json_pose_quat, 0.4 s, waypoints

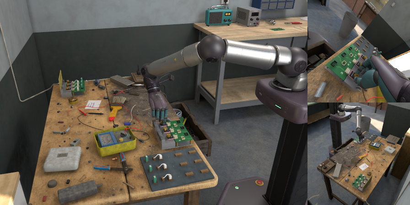R 555 -175 61, 0 0 -100, -12 99 0, 1, tips 14 36 125, 18 60 126, 7 45 70, -10 42 62, -22 41 56. Base. Camera 860 867 714, -22 -86 -46, -97 25 -1
{"arm": {"position": [0.555, -0.175, 0.061], "rotation": [0.001, 0.061, -0.998, -0.002], "gripper": 0.001, "thumb": [0.014, 0.036, 0.125], "index": [0.018, 0.060, 0.126], "middle": [0.007, 0.045, 0.070], "ring": [-0.010, 0.042, 0.062], "little": [-0.022, 0.041, 0.056]}, "base": [0.000, 0.000, 0.000]}

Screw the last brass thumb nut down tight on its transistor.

{"arm": {"gripper": 0.008, "thumb": [0.017, 0.030, 0.125], "index": [0.015, 0.064, 0.126], "middle": [0.007, 0.045, 0.069], "little": [-0.021, 0.041, 0.055]}}
